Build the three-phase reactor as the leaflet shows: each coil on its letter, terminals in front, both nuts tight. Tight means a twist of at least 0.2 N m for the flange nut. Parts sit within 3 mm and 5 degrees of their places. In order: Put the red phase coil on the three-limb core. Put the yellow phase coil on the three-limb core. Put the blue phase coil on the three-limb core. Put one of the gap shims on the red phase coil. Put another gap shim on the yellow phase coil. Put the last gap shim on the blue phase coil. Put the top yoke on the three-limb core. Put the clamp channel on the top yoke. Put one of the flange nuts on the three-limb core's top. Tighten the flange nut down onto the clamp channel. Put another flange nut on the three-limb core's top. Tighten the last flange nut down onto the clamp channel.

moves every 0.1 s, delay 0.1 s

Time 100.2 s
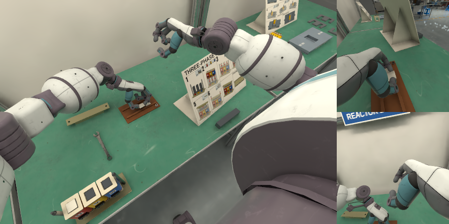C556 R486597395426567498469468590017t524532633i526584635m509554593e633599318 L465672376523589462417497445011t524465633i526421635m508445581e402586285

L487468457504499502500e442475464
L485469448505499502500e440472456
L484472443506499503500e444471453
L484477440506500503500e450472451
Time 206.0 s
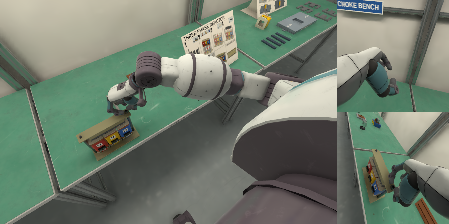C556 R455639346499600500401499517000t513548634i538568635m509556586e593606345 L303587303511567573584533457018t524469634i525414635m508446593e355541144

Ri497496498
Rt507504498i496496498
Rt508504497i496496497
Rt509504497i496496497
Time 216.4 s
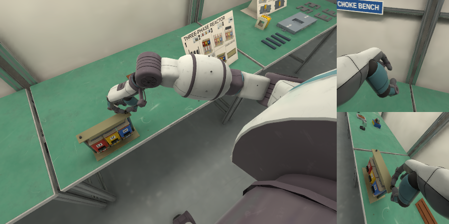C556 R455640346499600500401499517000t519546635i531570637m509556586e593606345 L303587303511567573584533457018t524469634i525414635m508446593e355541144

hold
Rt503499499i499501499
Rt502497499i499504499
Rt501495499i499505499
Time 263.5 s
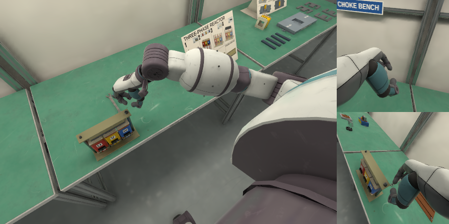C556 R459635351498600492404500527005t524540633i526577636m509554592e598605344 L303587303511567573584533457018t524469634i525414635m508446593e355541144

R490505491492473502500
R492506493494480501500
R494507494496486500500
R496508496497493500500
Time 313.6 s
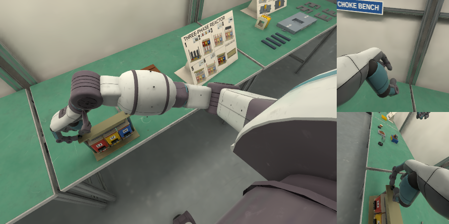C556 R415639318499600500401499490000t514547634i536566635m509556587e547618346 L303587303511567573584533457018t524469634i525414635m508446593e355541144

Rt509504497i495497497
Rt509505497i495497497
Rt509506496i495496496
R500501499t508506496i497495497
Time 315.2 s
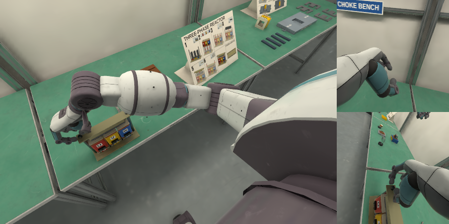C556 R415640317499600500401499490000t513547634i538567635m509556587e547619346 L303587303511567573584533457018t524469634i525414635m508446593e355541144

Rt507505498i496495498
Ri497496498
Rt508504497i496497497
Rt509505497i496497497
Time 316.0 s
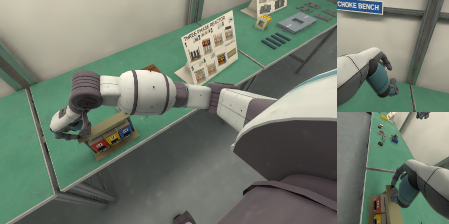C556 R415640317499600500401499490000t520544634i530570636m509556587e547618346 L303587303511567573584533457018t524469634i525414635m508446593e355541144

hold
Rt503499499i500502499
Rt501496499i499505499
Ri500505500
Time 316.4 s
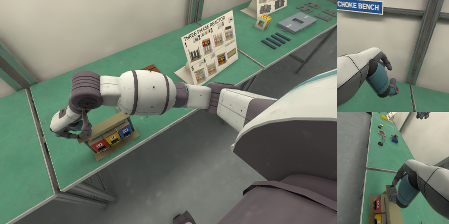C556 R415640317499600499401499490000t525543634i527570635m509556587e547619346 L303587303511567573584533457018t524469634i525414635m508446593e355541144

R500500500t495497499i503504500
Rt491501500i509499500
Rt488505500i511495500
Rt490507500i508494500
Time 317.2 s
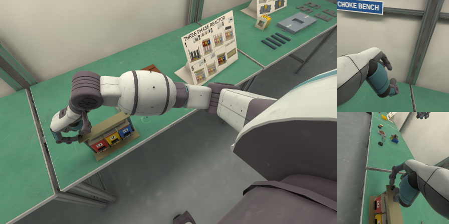C556 R415640318499600500401499490000t513548633i536566635m509556587e547619346 L303587303511567573584533457018t524469634i525414635m508446593e355541144

Ri497496498
Rt508504498i497496498
Rt508504497i496496497
Rt509504497i495496497
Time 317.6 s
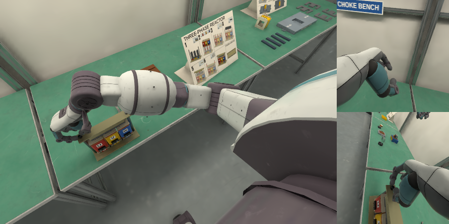C556 R415640318499600500401499490000t514546635i535567636m509556587e547618346 L303587303511567573584533457018t524469634i525414635m508446593e355541144

Rt509505496i495496496
Rt509506496i496496496
Rt508506496
Ri499495497
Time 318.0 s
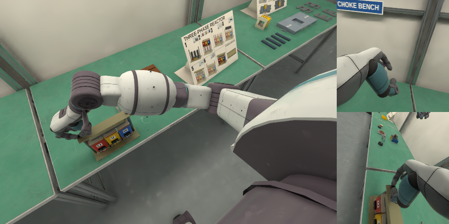C556 R415640318499600500401499490000t521544634i528570636m509556587e547619346 L303587303511567573584533457018t524469634i525414635m508446593e355541144

Rt503499499i499501499
Rt502497499i499504500
Rt501495500i499505500
Rt498496500i502504500
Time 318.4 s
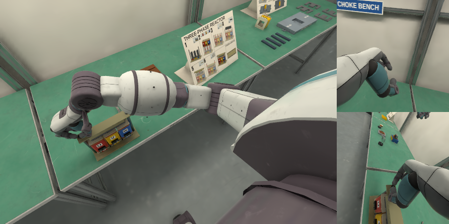C556 R415640317499600499401499490002t525542633i527572635m509556587e547619346 L303587303511567573584533457018t524469634i525414635m508446593e355541144

Rt492500500i507500500
Rt488504500i511496500
Rt488507500i510494500
Rt494507500i505494500
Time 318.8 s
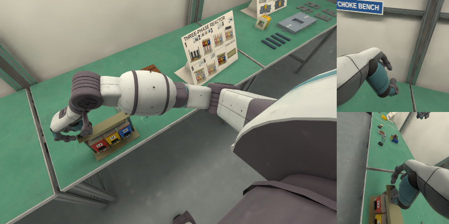C556 R415640317499600500401499490002t516541634i536573636m509556587e547619346 L303587303511567573584533457018t524469634i525414635m508446593e355541144

Rt501507499i499493499
Rt506508498i495492497
Rt507507498i495493497
Rt507505499
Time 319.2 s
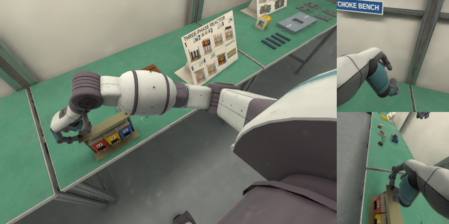C556 R415640318499600500401499490000t513548634i536565635m509556587e547619346 L303587303511567573584533457018t524469634i525414635m508446593e355541144

Rt507504498i496496498
Rt508504497i496497497
Rt509504497i496497497
Rt509505497i496496497
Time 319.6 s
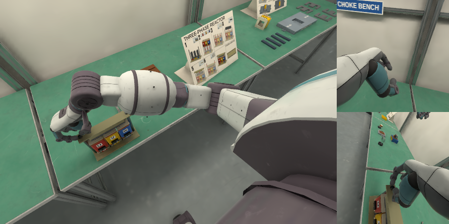C556 R415640318499600500401499490000t516545634i534568636m509556587e547618346 L303587303511567573584533457018t524469634i525414635m508446593e355541144

R500501499t509506497i496496497
Rt508506496i496495496
Ri497495496
Rt506507496
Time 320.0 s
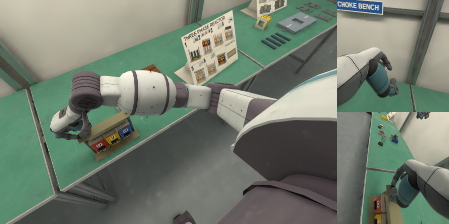C556 R415640317499600500401499490000t523543634i528570636m509556587e547619346 L303587303511567573584533457018t524469634i525414635m508446593e355541144

Rt502498499i499503499
Rt501496499i499505500
Rt499496499i500505500
Rt494498500i504503500
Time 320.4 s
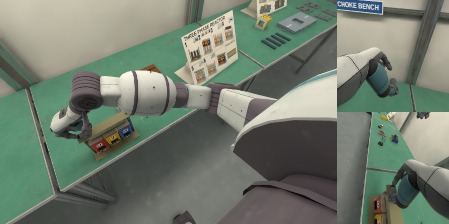C556 R415640317499600499401499490003t525541633i527573635m509556587e547619345 L303587303511567573584533457018t524469634i525414635m508446593e355541144

Rt490502500i510498500
Rt488506500i511495500
Rt491507500i507494500
Rt498507500i502493499
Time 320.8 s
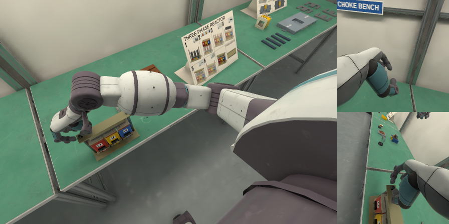C556 R415640317499600500401499490000t514543633i537572635m509556587e547619346 L303587303511567573584533457018t524469634i525414635m508446593e355541144

Rt504507499i497492498
Rt507508498i495492497
Rt507505499
Rt507504498i496496498
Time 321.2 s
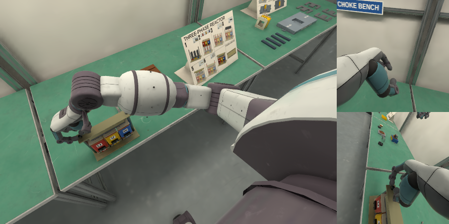C556 R415640317499600500401499490000t513548634i536565635m509556587e547619346 L303587303511567573584533457018t524469634i525414635m508446593e355541144

Rt508504498i496497498
Rt509504497i496497497
Rt509505497i496497497
Rt509505496i496496497
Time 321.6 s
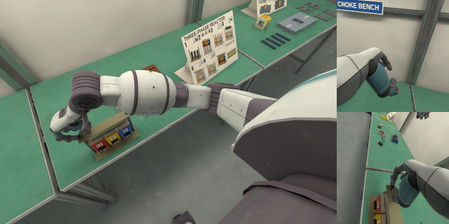C556 R415640318499600500401499490000t517545635i533568636m509556587e547619346 L303587303511567573584533457018t524469634i525414635m508446593e355541144

Rt508506496i496496497
Rt508506496
hold
Rt503499499i499502499
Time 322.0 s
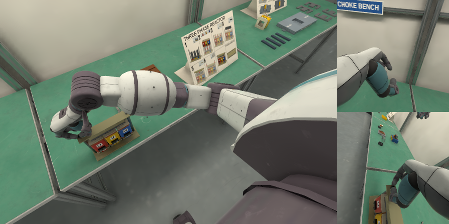C556 R415640317499600500401499490000t523543634i528570636m509556587e547619346 L303587303511567573584533457018t524469634i525414635m508446593e355541144

Rt502496499i499505499
Rt500496500
Rt496497500i502504500
Rt491501500i508499501
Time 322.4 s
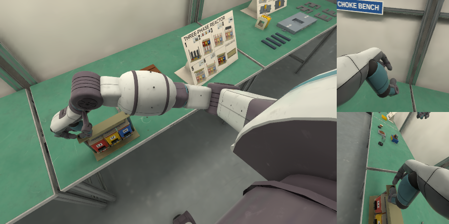C556 R415640317499600499401499490005t525540634i527574635m509556587e547619346 L303587303511567573584533457018t524469634i525414635m508446593e355541144

Rt488504500i511496501
Rt489506500i509494500
Rt495507499i504494499
Rt502508499i498493498
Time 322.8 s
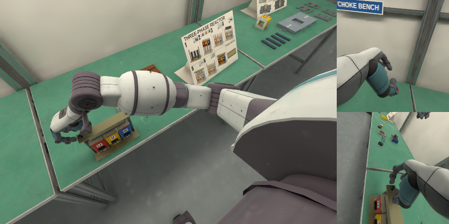C556 R415640317499600500401499490000t512544634i538570636m509556587e547619346 L303587303511567573584533457018t524469634i525414635m508446593e355541144

Rt506508498i495492497
Rt507505499
Rt507505499
Rt508504498i497496498
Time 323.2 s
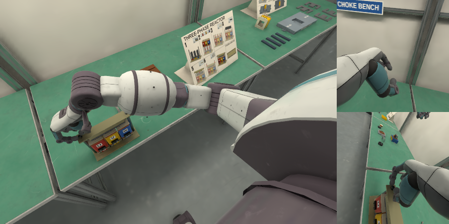C556 R415640317499600500401499490000t513548634i536566635m509556587e547619346 L303587303511567573584533457018t524469634i525414635m508446593e355541144

Rt508504498i496496498
Rt509504497i495497497
R500502499t510505497i495497497
Rt509506496i495496497
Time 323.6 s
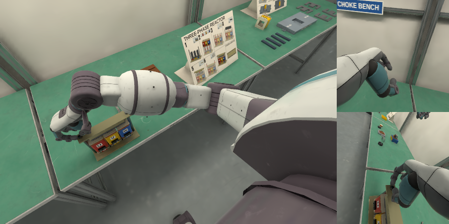C556 R415640318499600500401499490000t517545635i532568636m509556587e547618346 L303587303511567573584533457018t524469634i525414635m508446593e355541144

Rt508506496
Rt507507496
Rt504500499i499501500
Rt502498499i499504500
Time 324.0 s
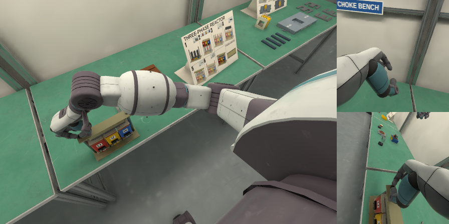C556 R415640317499600500401499490000t523543634i527570636m509556587e547619346 L303587303511567573584533457018t524469634i525414635m508446593e355541144

Rt501496499i499506500
Rt498496500i501505500
Rt493499500i506501500
Rt489503500i510497500
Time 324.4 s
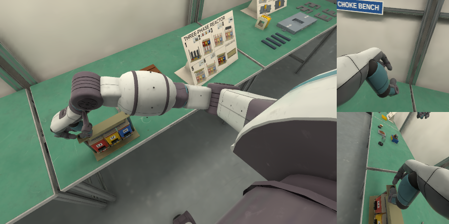C556 R415640317499600500401499490006t524539634i527575636m509556587e547619346 L303587303511567573584533457018t524469634i525414635m508446593e355541144

Rt488506500i510494500
Rt493507500i506494500
Rt500507499i501493498
Rt505508498i496492497
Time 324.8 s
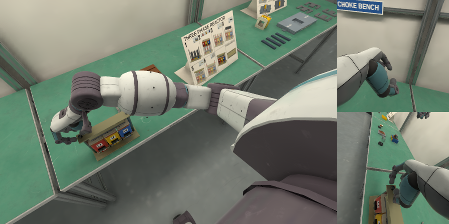C556 R415640317499600500401499490000t512545634i538569636m509556587e547619345 L303587303511567573584533457018t524469634i525414635m508446593e355541144

Rt507508498i495492497
Rt507505499i496495499
Ri496496498
Rt508504497i496497497
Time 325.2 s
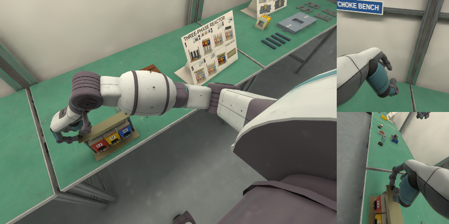C556 R415640317499600500401499490000t513547634i535566636m509556587e547619346 L303587303511567573584533457018t524469634i525414635m508446593e355541144

Rt509504497i496497497
Rt509505496i496497496
Rt509506496
Rt508506497i496495497
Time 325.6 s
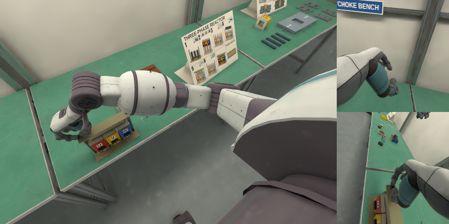C556 R415640317499600500401499490000t519544634i531569636m509556587e547619345 L303587303511567573584533457018t524469634i525414635m508446593e355541144

Rt508507497i498495497
hold
Rt502499499i499502499
Rt501496499i499505500
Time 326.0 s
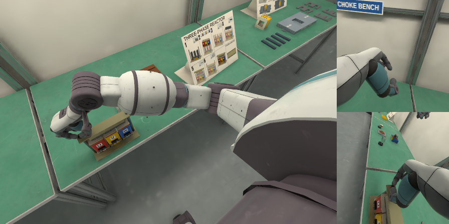C556 R415640317499600500401499490000t524543635i528570636m509556587e547619346 L303587303511567573584533457018t524469634i525414635m508446593e355541144

hold
Rt496497500i504503500
Rt491501500i509499500
Rt487505500i511495500
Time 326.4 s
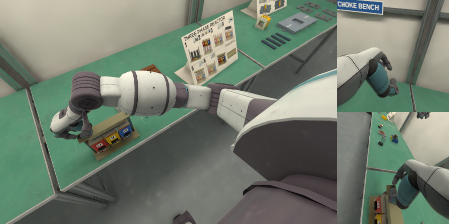C556 R415640317499600500401499490005t523539634i529575636m509556587e547619346 L303587303511567573584533457018t524469634i525414635m508446593e355541144

Rt490507500i508494500
Rt496507499i502494499
Rt503508499i497493498
Rt507508498i495492497
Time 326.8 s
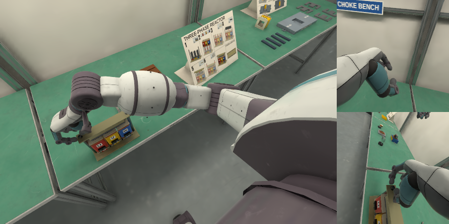C556 R415640317499600500401499490000t512546633i538568635m509556587e547619345 L303587303511567573584533457018t524469634i525414635m508446593e355541144

Rt507505499i496494498
Rt507504498i497496498
Rt508504498
Rt509504497i496497497
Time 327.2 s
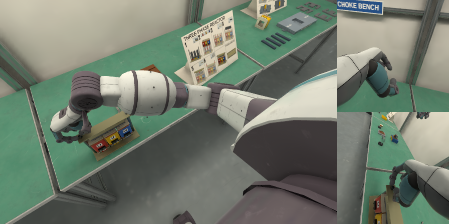C556 R415640317499600500401499490000t513547634i535566636m509556587e547619346 L303587303511567573584533457018t524469634i525414635m508446593e355541144

Rt510504497i496497497
Rt510505497i495497497
Rt509506496i496496497
R500501499i497495497
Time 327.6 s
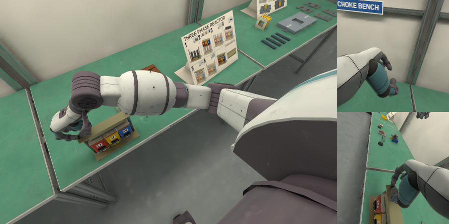C556 R415640317499600499401499490000t520544634i531569636m509556587e547619345 L303587303511567573584533457018t524469634i525414635m508446593e355541144

Rt506507496
Rt503500499i499501499
Rt503497499i499504499
Rt502496499i499506499
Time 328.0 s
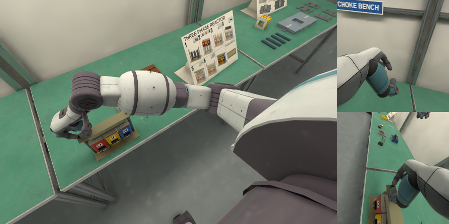C556 R415640317499600499401499490000t524543634i528570635m509556587e547619345 L303587303511567573584533457018t524469634i525414635m508446593e355541144

Rt497496499i501505500
R500500500t492499500i507501500
Rt488504500i511496500
Rt489507500i510494500
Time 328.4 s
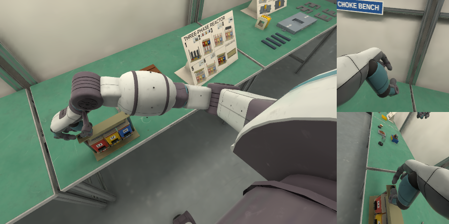C556 R415640317499600500401499490006t520539633i531575635m509556587e547619346 L303587303511567573584533457018t524469634i525414635m508446593e355541144

Rt494507500i505494500
Rt501507499i499493499
Rt505508499i495492498
Rt506508498i494492497
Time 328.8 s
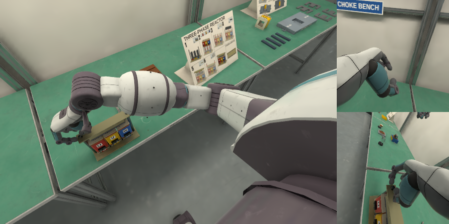C556 R415640317499600500401499490000t513547633i538567635m509556587e547619345 L303587303511567573584533457018t524469634i525414635m508446593e355541144

Rt507505499i497496499
Ri497496498
Rt508504497i496496497
Rt509504497i496497497
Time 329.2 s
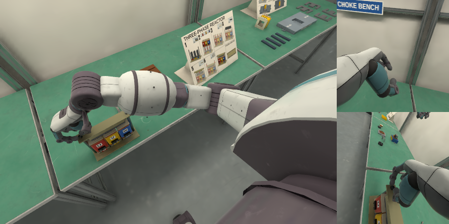C556 R415640318499600500401499490000t514547634i535567636m509556587e547619346 L303587303511567573584533457018t524469634i525414635m508446593e355541144

Rt509505497i495496497
Rt509506496i496496496
Rt508506496
Rt508507496
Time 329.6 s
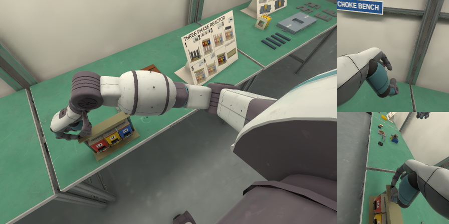C556 R415640318499600500401499490000t520544634i529570636m509556587e547619346 L303587303511567573584533457018t524469634i525414635m508446593e355541144

Ri499494497
Rt502498500i498503500
Rt501495499i498505500
Rt499496499i500505500
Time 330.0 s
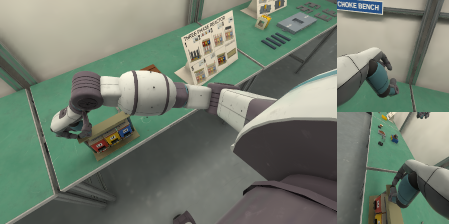C556 R415640317499600499401499490000t525543634i527571635m509556587e547619345 L303587303511567573584533457018t524469634i525414635m508446593e355541144

Rt495498500i505503500
Rt490502500i510498500
Rt488506500i511495500
Rt491507500i507494500
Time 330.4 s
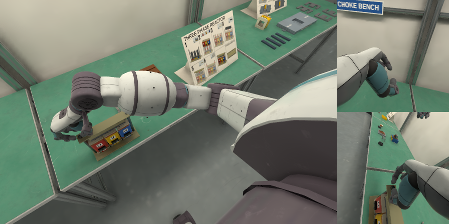C556 R415640317499600500401499490004t518540634i534574636m509556587e547619345 L303587303511567573584533457018t524469634i525414635m508446593e355541144

Rt498507500i501493499
Rt504508499i496492498
Rt507508498i495492497
Rt507505498i496495498
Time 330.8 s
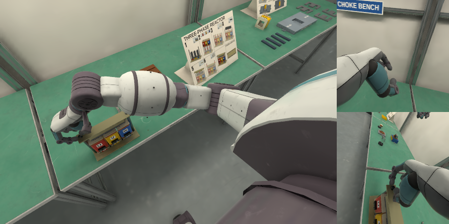C556 R415640318499600500401499490000t513548634i536565635m509556587e547619345 L303587303511567573584533457018t524469634i525414635m508446593e355541144

hold
Rt508504498i496497498
Rt509504497i496497497
Rt510505497i496497497
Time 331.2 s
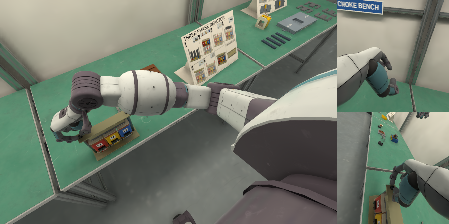C556 R415640318499600500401499490000t515546635i534567636m509556587e547619346 L303587303511567573584533457018t524469634i525414635m508446593e355541144

Rt509505496i496496496
Rt508506496i496495496
Rt507506497i497495497
Rt506507497
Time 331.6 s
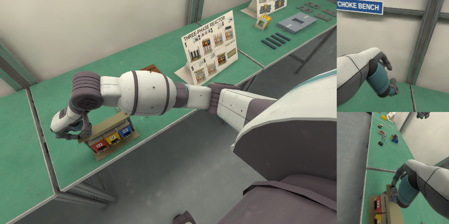C556 R415640317499600500401499490000t522543634i528570636m509556587e547619346 L303587303511567573584533457018t524469634i525414635m508446593e355541144

Rt503499499i500501499
Rt502496499i499505500
hold
Rt496497500i502504500
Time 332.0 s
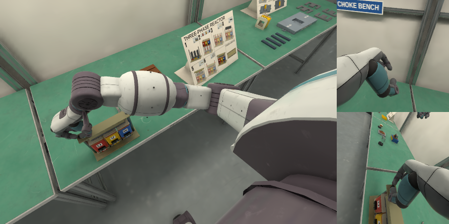C556 R415640317499600499401499490003t525541633i527572635m509556587e547619345 L303587303511567573584533457018t524469634i525414635m508446593e355541144

R500500500t491501500i508500500
Rt488504500i512496500
Rt489506500i509494500
Rt495507500i504494500
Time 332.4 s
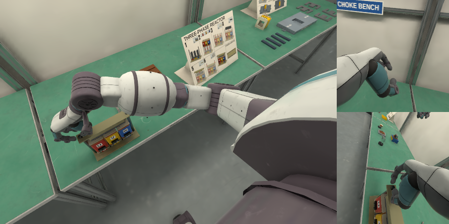C556 R415640317499600500401499490002t515542633i536573636m509556587e547619345 L303587303511567573584533457018t524469634i525414635m508446593e355541144

Rt502508499i498493498
Rt506508498i495492497
Rt507505499
Rt507505499
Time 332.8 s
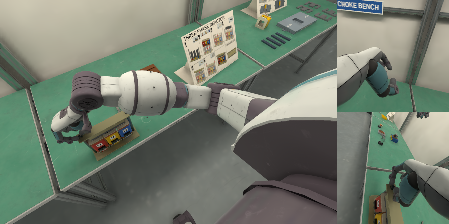C556 R415640317499600500401499490000t513548634i536566635m509556587e547619345 L303587303511567573584533457018t524469634i525414635m508446593e355541144

Rt508504498i497496498
Rt508504497i496497497
Rt509504497i495497497
Rt509505497i495496497
